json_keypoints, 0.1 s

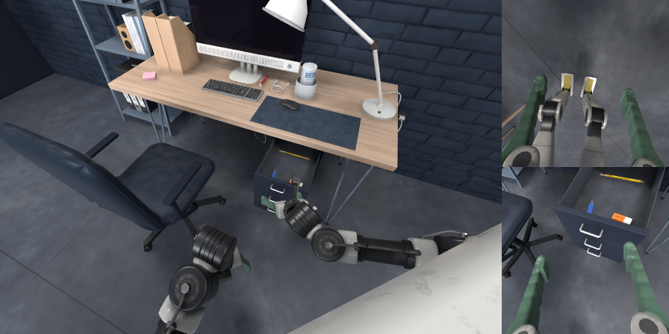R 532 -289 357, 67 -16 -72, -24 -97 -1, 124. L 355 -11 363, 0 0 -100, 0 -100 0, 124. Camera 186 -27 1071, 58 -23 -78, -36 -93 0
{"right": {"points": [452.0, -269.8, 444.0, 550.0, -219.6, 357.6, 514.9, -359.3, 356.7]}, "left": {"points": [355.0, -11.4, 482.9, 355.1, -83.4, 362.9, 355.0, 60.6, 363.0]}}

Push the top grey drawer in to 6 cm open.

{"right": {"points": [459.6, -260.4, 437.9, 559.9, -212.4, 352.9, 523.3, -351.7, 353.0]}, "left": {"points": [354.8, -11.4, 483.0, 354.9, -83.4, 363.0, 354.8, 60.6, 363.0]}}
